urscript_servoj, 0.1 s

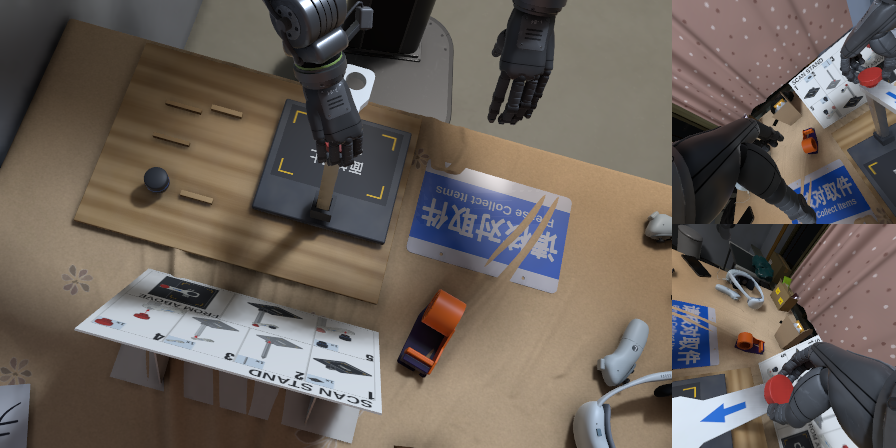R joints 108 36 -122 87 91 -36 23, 620 -140 331, -1 -1 -100, 86 51 -2, 31, tips 10 18 104, 18 62 105, 3 61 105, -11 56 102, -23 58 92. L joints 114 29 -111 108 69 -68 85, 542 61 398, 0 0 -100, -100 0 0, 81, tips 13 10 103, 18 -89 104, 3 -90 105, -11 -90 102, -24 -88 86. Torso joints 827. Base. Camera 1013 -186 1164, -31 6 -95, -8 99 9
servoj([1.8778, 0.6319, -2.1223, 1.5267, 1.5962, -0.6258, 0.4058]) # right
rq_move(158) # right
set_thumb([0.010, 0.018, 0.104]) # right
set_index([0.018, 0.062, 0.105]) # right
set_middle([0.003, 0.061, 0.105]) # right
set_ring([-0.011, 0.056, 0.102]) # right
set_little([-0.023, 0.058, 0.092]) # right
servoj([1.9879, 0.5149, -1.9429, 1.8884, 1.2064, -1.1888, 1.4834]) # left
rq_move(0) # left
set_thumb([0.013, 0.010, 0.103]) # left
set_index([0.018, -0.089, 0.104]) # left
set_middle([0.003, -0.090, 0.105]) # left
set_ring([-0.011, -0.090, 0.102]) # left
set_little([-0.024, -0.088, 0.086]) # left
set_torso([0.827])
set_base([0.000, 0.000, 0.0000])

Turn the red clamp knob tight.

servoj([1.8974, 0.5560, -2.1255, 1.6063, 1.1976, -0.8820, 1.2479]) # right
rq_move(206) # right
set_thumb([0.015, 0.040, 0.097]) # right
set_index([0.017, 0.047, 0.101]) # right
set_middle([0.004, 0.051, 0.102]) # right
set_ring([-0.011, 0.054, 0.102]) # right
set_little([-0.023, 0.056, 0.092]) # right
servoj([1.9880, 0.5161, -1.9436, 1.8902, 1.2046, -1.1882, 1.4849]) # left
set_base([0.000, 0.000, -0.0002])
